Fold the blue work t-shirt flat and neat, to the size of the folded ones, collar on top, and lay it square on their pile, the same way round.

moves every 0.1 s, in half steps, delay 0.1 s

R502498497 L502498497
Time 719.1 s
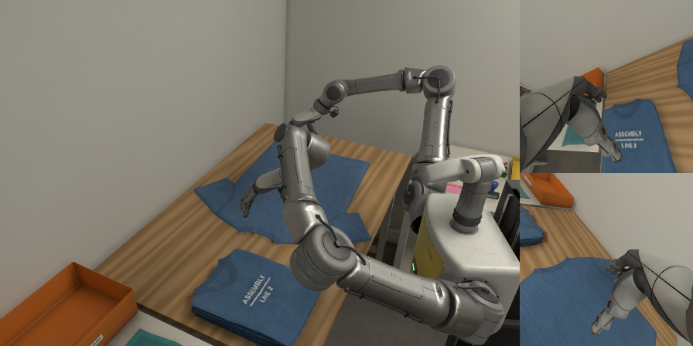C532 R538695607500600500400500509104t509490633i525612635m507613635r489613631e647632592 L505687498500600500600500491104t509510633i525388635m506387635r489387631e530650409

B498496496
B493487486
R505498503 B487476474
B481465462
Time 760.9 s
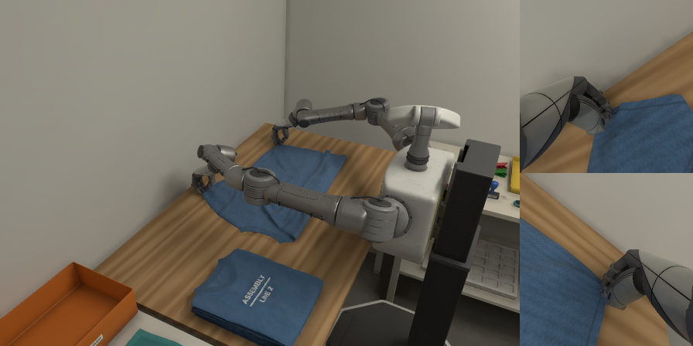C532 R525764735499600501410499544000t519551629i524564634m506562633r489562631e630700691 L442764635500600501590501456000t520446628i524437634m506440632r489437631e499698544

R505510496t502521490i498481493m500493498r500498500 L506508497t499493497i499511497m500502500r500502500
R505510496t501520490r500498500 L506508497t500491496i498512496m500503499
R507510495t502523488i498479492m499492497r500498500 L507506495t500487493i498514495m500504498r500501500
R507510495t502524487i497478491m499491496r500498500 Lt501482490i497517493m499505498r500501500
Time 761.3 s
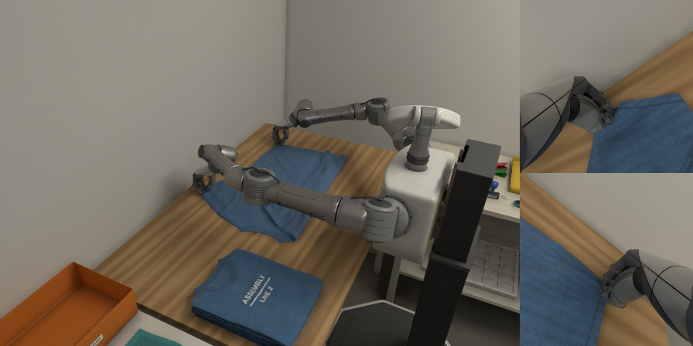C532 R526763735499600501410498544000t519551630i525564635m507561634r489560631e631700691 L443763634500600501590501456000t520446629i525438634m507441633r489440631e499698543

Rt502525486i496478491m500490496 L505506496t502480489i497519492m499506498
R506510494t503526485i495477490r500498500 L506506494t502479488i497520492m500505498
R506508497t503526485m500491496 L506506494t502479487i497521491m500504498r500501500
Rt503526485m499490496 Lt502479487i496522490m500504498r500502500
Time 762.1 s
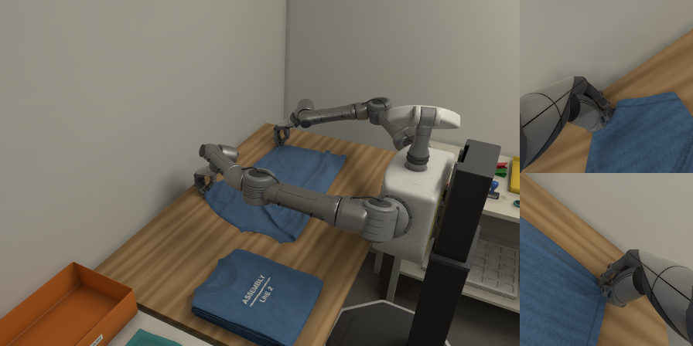C532 R527763735499600501410499544000t519552630i529561635m506560634r489557631e632700692 L444763634500600501590500456000t520443628i525437635m506448631r489442631e498697542

Rt503527484i492478490r500499500 Lt502479487m500502499r500501500
Rt503527484 Lt501483490i491514494m500503500r500502500
R501498498500500500500t503527484 L501498498500500500500t501484490
Rt503527484 Lt501484490i491515493m500502499
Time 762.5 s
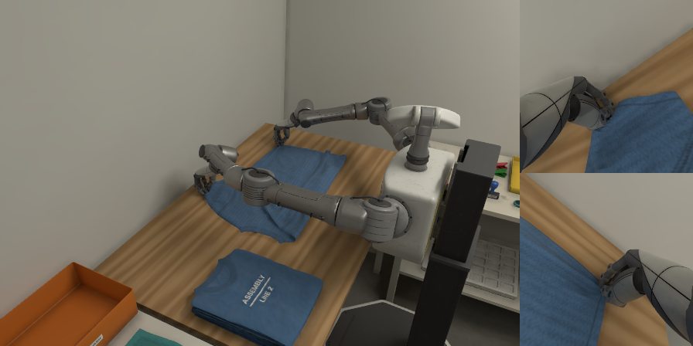C532 R527763734499600501410499544000t519552630i528561635m507560634r489556631e632700692 L444764634500600500590500456000t521436626i529442634m506449631r489444631e498698542

Rt503528484 Lt501484490i492520491m500502499r500502500
Rt503528484 Lt501484490m500502499
Rt503528484 Lt501484489i492522490
Rt503528484i492477490m499488495r500499500 Lt501483489m500503499
Rt503528483m499488494 Lt501483489
Rt503528483 Lt501483489
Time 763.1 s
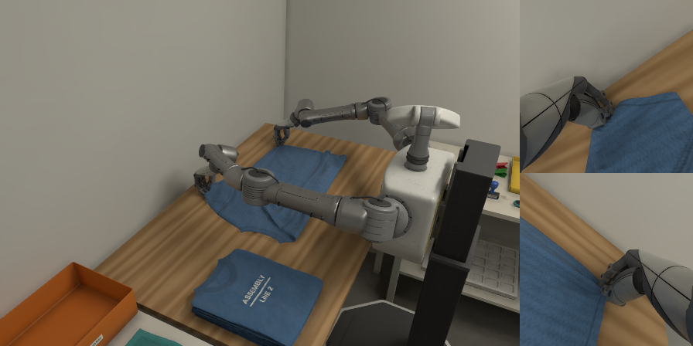C532 R527763735499600501410499544000t519552630i529561635m506560635r489555631e632700692 L444763634500600501590500456000t522435626i529440635m506450631r489446632e498697542

R501496498t503529483m500488494r500499500 L503496495t501483489i492523490r500501500
R502492497t503529483 L504488493t501483489
R503488495t503529483 L506480494t501483488i491524489
R503482495502500501500t503529483i491477489m499487494 L507474495t501483488m499503498
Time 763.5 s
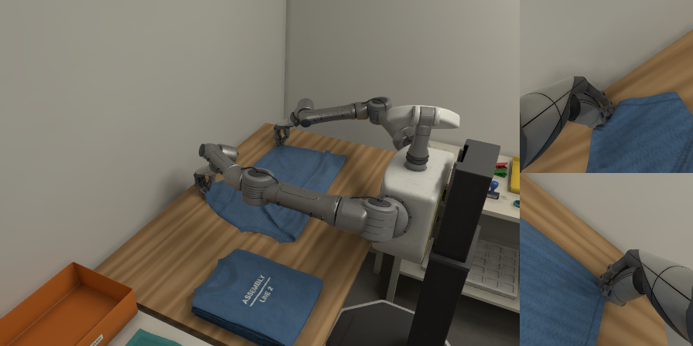C532 R527763735499600500410499544000t519552631i529560636m507559635r489554631e633699692 L444763634500600500590500456000t522435626i529439636m506450631r489446632e498696541

R505480496t503529483 L508472493501500503500t501483488i491525489
R506482494501500503500t503529483r500499500 L507470492t501483488i491523489
R506482494t503530482 L507470495t501483488
R505482496t503530482 L507472495t501483488m500501500
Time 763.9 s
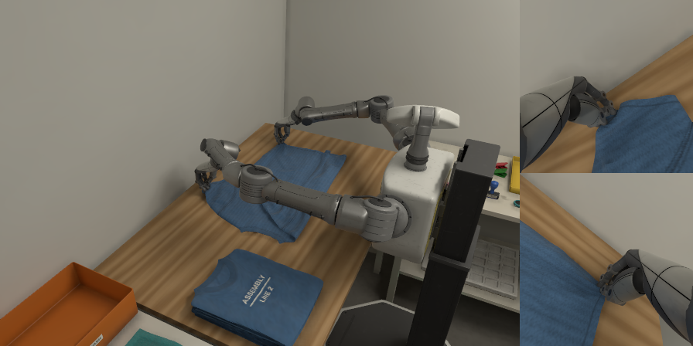C532 R527759734498600501410498544000t519553631i528560636m507560636r489554631e634698692 L445757633499600501590502456000t522435626i529440636m505452630r489447631e497693539

R502482497t503530482 L506474494t501483488
R503484495t503530482m499486493 L506476494t501483488
R503486495502500501500t503530482 L507480495t500487491i492522490m500500501r500498500
R502488497t503530482i492476489m498486493 L505484496t501495496i493517494m501498502
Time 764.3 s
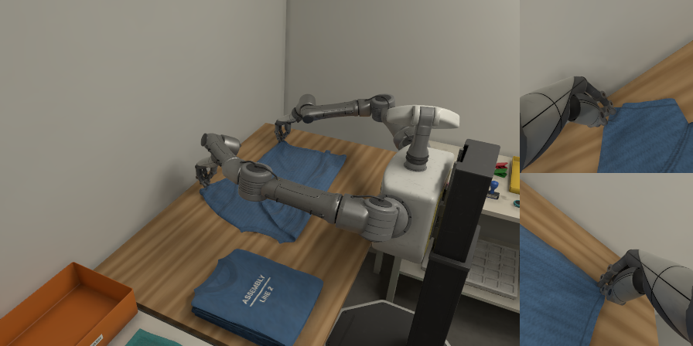C532 R528756734498600501410497544000t519553631i528560636m507560636r489553631e635696692 L446752633499600501590501456000t522435626i529439636m505453630r489447631e496689537

Rt503530482 L502490497t500502499i495513496m501496502
Rt504530482r500499500 L502496497t498509502i496508499m501494503
Rt504530482i493476488m500486493 Lt497516504i497503500m500493503
Rt503529482i493475488 Li497501500m500494503
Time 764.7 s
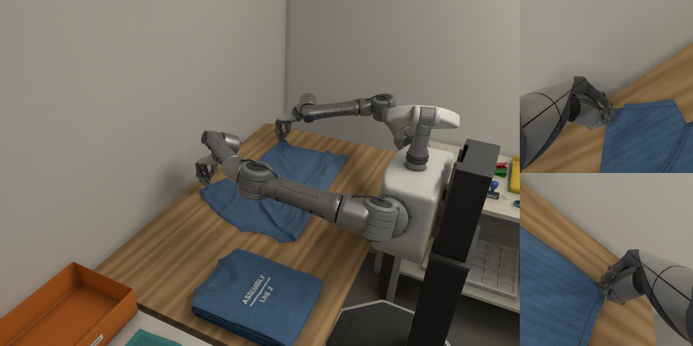C532 R528755734497600502410497544000t519554631i527560636m505558636r489553631e636696692 L447750632499600500590501456000t521439627i530441636m506450632r489445631e496688537

Rt503529482 Lt498512503i498500500
Rt503529482
Rt503529482
Rt503529482 L502498497t498513502i499502500m500500501
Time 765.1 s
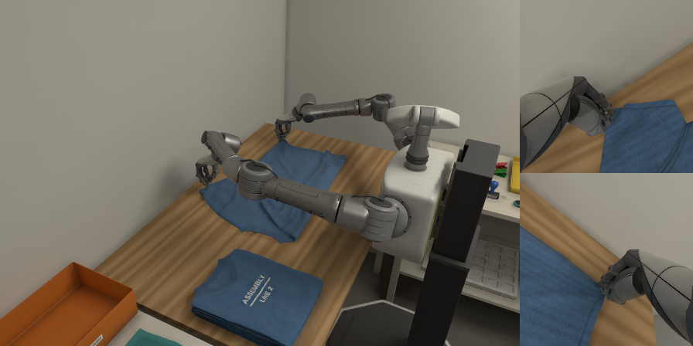C532 R528755734497600502410497544000t519554631i527560636m507558636r489552631e636696692 L447750632499600500590501456000t519451630i528441637m506444635r489445631e496688537

R505496496499500502500t503529482 L507490495501500503500t498509503i499502500m500501501
R506492494501500503500t503529482 L511482492t499507502i499503499
R507490495503500504500t503529482 L515476490501500503500t499503501i499502499
R507492495t503529482 L518474489t500500501
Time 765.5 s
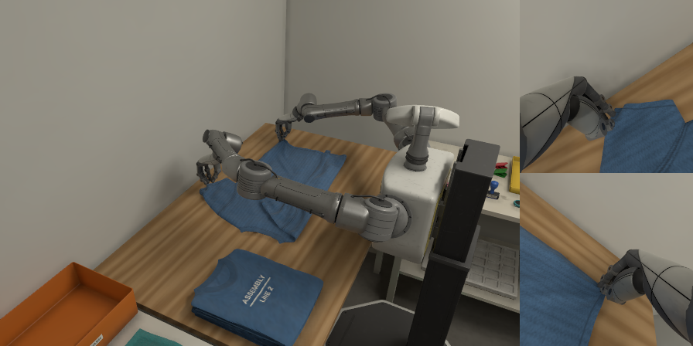C532 R528755733496600502410496544000t519554631i527560636m507558636r489552631e637696692 L448748632498600501590502456001t517461632i527443636m506445636r489445632e496686536

R508492493501500503500t503529482 L519474490502500501500t500501501i499500500
R508490493503500504500t503529482 L520474488503500502500t500500501
R508490493502500505500t503529482i493474487 L524472486503500504500t500498501
R508490493502500505500t503529482 L525470484i500501500
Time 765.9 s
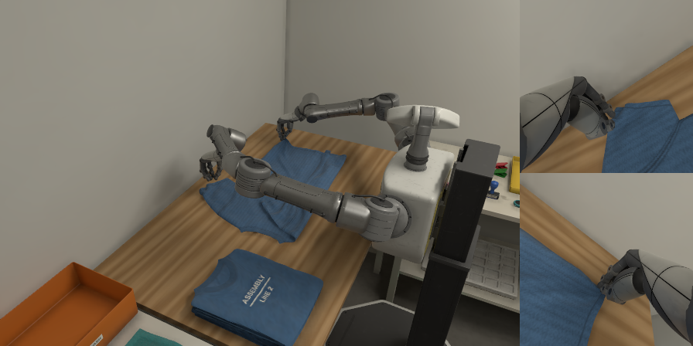C532 R530753733494600503411493544000t519554631i527560636m507559636r489552631e640695692 L452743630496600502589505456002t516463633i525444636m506445636r489445632e494682532

R511492492503500504500t503529482 L527470485501500503500t501496501
R511492492503500504500t503529482 L528472483501500503500t501496500
R514490492502500505500t503529482 L533472482503500504500t501495500
R514490492502500505500t503529482 L536472481503500504500t501495499i499502499m500501499
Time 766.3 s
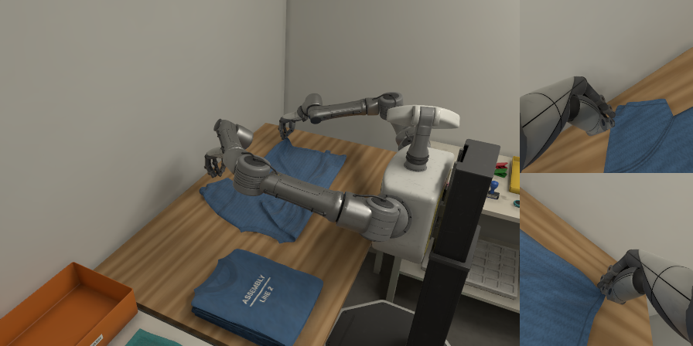C532 R532752732491599505411489544000t519554631i527560636m507559636r489552631e644694692 L457737627493600503589508456000t517459634i525445636m506445636r489445632e494676527

R514488492502500505500t503529482 L539474480502500505500t502482493i497511495m500506497
R514490492503500506500t503529482 L542472478502500505500t504468484i495519491m499510495
R517490491503500506500t503529482 L546472475503500504500t503475488i496515493m500507496
R518490489503500506500t503529482 L550472473503500504500t503486494i498510496m500503498
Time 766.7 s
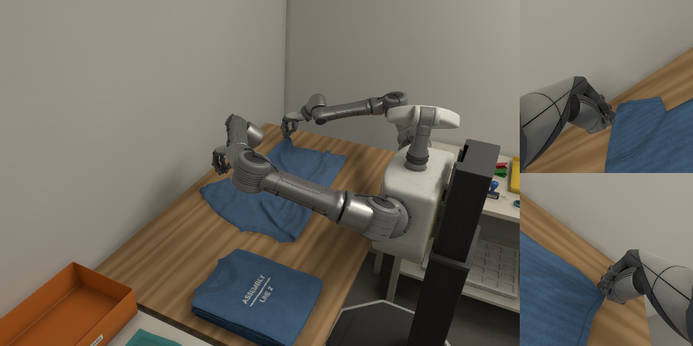C532 R534750731486599506411485544000t519554631i527560636m507559636r489552631e649694692 L465731624489599505589512456000t518453633i525446635m506448634r489445632e493670522

R518490489503500506500t503529482 L552472472502500505500t501497498i500506498m501499501
R519490490503500506500t503529482 L552476472502500505500t500503500i502503499m500497502
R519492490503500506500t503529482 L554480473502500505500
R518494489503500506500t503529482 L553486470502500505500t500502500
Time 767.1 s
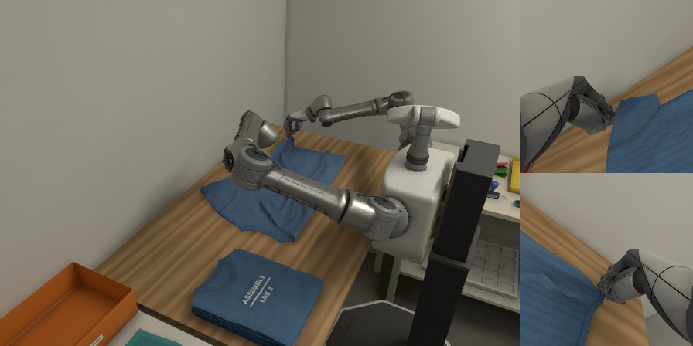C532 R538748729482598509412480544000t519554631i527560636m507559636r489552631e655693691 L476726618485598508588517456000t518454633i526444636m506448634r489445632e494664517

R518496489502500505500t503529482 L552492472503500506500
R519498487502500505500t503529482 L550496473503500506500m500499500
R519498490503500506500t503529482 L550502473502500505500t500499500
R518500489503500506500t503529482 L549506475502500505500
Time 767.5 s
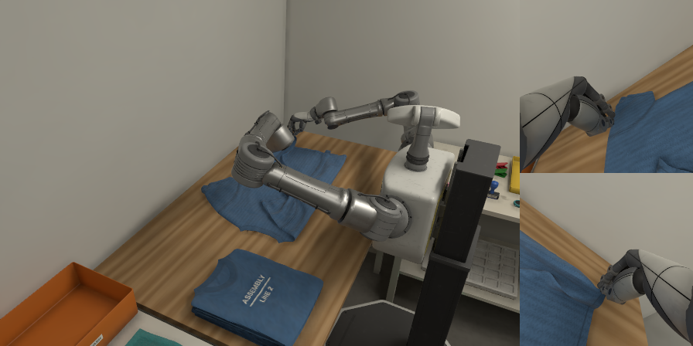C532 R542748727477597511414475543000t519554631i527560636m507559636r489552631e661692690 L487724613479597511587523457000t518456633i525445636m506447635r489445632e495660514

R518500489503500506500t503529482 L548508476502500505500
R518500489504500505500t503529482 L546512475503500504500
R518502489503500504500t503529482 L546514475503500504500
R518500489502500505500t503529482 L543516476500500504500
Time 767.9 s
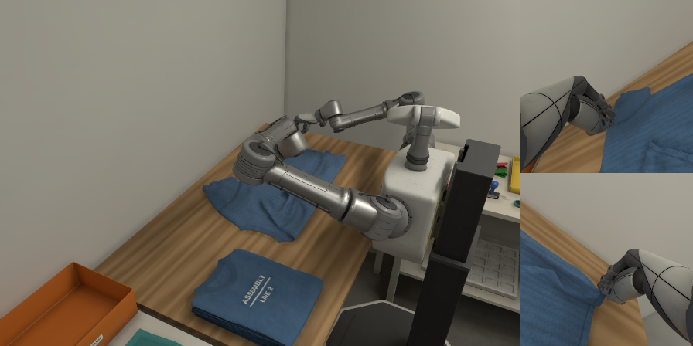C532 R545748726473595514415470543000t519554631i527560636m507559636r489552631e666693689 L497726608475596513586528457000t518456633i525445636m506446635r489445632e496658514

R518500489502500505500t503529482 L540514479500500504500t500498500
R518502489502500505500t503529482 L539514480503500504500
R517502491503500504500t503529482 L537518479503500504500i500502500
R515502490503500504500t503529482 L534520480502500505500
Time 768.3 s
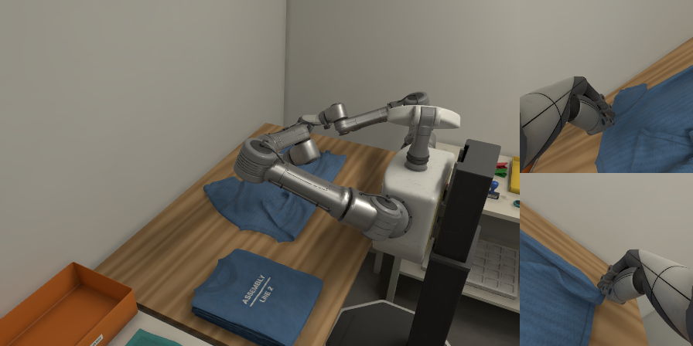C532 R549749724469594515416466542000t519554631i527560636m507559636r489552631e671693688 L506729603472595514585531458000t518456633i525445636m506446635r489445632e496658517

R515504490503500504500t503529482 L533520482i499503499
R515504490502498505500t503529482e514502496 L531522485501500503500t500498500
R514504492502498505500t503529482 L527524485503500504500
R511504492503500504500t503529482 L525524484
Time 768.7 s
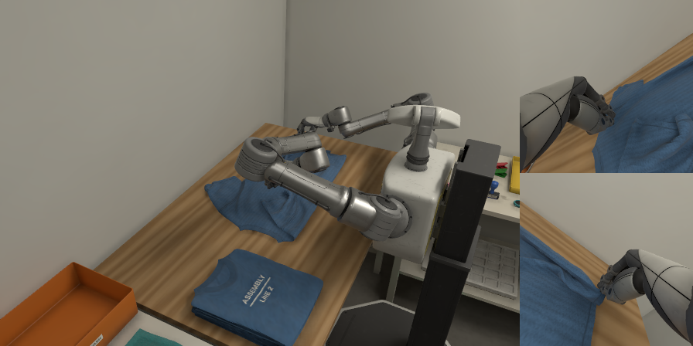C532 R552750722466593516417463541000t519554631i527559636m507559636r489552631e675693686 L513734600469594515584534458000t518456634i525445636m506446635r489445632e497660522

R511506492t503529482 L524524486501500503500
R511504492501500503500t503529482 L523524488501500503500t500498499
R511504492501500503500t503529482 L520522488501500503500t500498499
R508502493501500503500t503529482 L518518489501500503500
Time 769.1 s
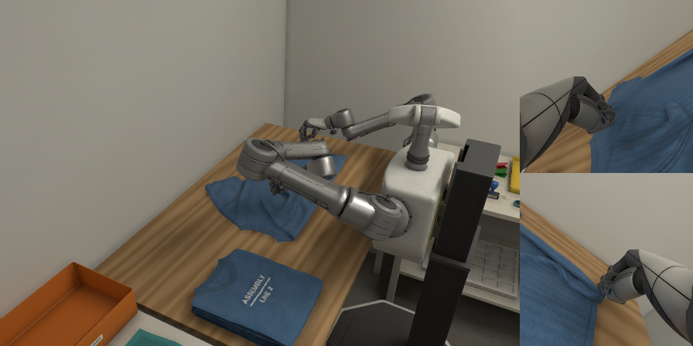C532 R554751721464592517418460541000t519554631i527559636m507559636r489552631e677695686 L518739597467593517583537458000t518455634i525445636m506446635r489445632e497663527

R505500496t503529482i493476488 L509510491
Rt503529482
Rt503529482
Rt503529482 L501498498
